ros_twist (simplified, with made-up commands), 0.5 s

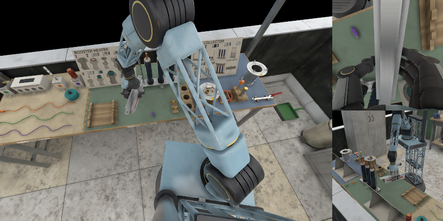R 527 502 888, -5 1 -100, 6 100 1, 51, tips 0 -38 176, 30 36 178, 0 36 178, -30 36 178. Camera 4 212 1687, 47 6 -88, 12 -99 0

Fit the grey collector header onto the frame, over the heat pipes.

twist: {linear: {x: 0.099, y: -0.103, z: 0.225}, angular: {x: 0.00, y: -0.01, z: -1.03}}
gripper: {position: 0.036}
thumb: {thumb_x: 0.000, thumb_y: 0.000, thumb_z: 0.000}
index: {index_x: 0.000, index_y: 0.000, index_z: 0.000}
middle: {middle_x: 0.000, middle_y: 0.000, middle_z: 0.000}
ring: {ring_x: 0.000, ring_y: 0.000, ring_z: 0.000}
